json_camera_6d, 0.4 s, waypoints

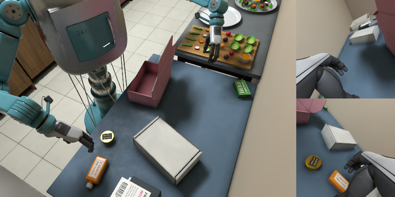R -249 166 733, 5 62 78, 96 19 -21, 76, tips 15 1 124, 21 92 125, 4 92 125. L 286 -207 971, -14 71 69, -11 -71 70, 67, tips 16 -6 124, 21 -88 125, 4 -88 125. Base. Camera 790, -5 -62 -78
{"right": {"position": [-0.249, 0.166, 0.733], "rotation": [0.279, -0.758, 0.589, 0.959, 0.189, -0.211], "gripper": 0.076, "thumb": [0.015, 0.001, 0.124], "index": [0.021, 0.092, 0.125], "middle": [0.004, 0.092, 0.125]}, "left": {"position": [0.286, -0.207, 0.971], "rotation": [-0.984, -0.025, -0.177, -0.109, -0.706, 0.700], "gripper": 0.067, "thumb": [0.016, -0.006, 0.124], "index": [0.021, -0.088, 0.125], "middle": [0.004, -0.088, 0.125]}, "base": [0.000, 0.000, 0.000]}

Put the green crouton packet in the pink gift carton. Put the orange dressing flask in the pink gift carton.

{"right": {"position": [-0.250, 0.166, 0.733], "rotation": [0.279, -0.758, 0.590, 0.959, 0.190, -0.210], "gripper": 0.076, "thumb": [0.015, 0.000, 0.124], "index": [0.021, 0.092, 0.125], "middle": [0.004, 0.092, 0.125]}, "left": {"position": [0.285, -0.208, 0.971], "rotation": [-0.984, -0.024, -0.177, -0.109, -0.704, 0.702], "gripper": 0.067, "thumb": [0.016, -0.006, 0.124], "index": [0.021, -0.088, 0.125], "middle": [0.004, -0.089, 0.125]}, "base": [0.009, 0.009, -0.044]}
